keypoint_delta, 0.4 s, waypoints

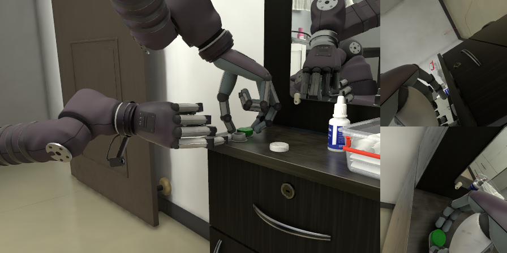R 99 146 654, 0 100 2, 99 -1 17, 33, tips 15 18 139, 24 66 140, 6 66 140, -9 32 70, -22 32 62. L 45 152 619, 92 12 36, -36 0 93, 30, tips 15 -9 140, 15 -74 140, 7 -35 80, -9 -32 70, -22 -32 62. Camera 789, -1 21 98, 100 4 0

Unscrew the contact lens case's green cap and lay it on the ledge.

R500486500504500503496500496t500500500i501500500m500500500r500500500l500500500 L500500500502500496499500504t500500500i500500501m500500500r500499499l500500500
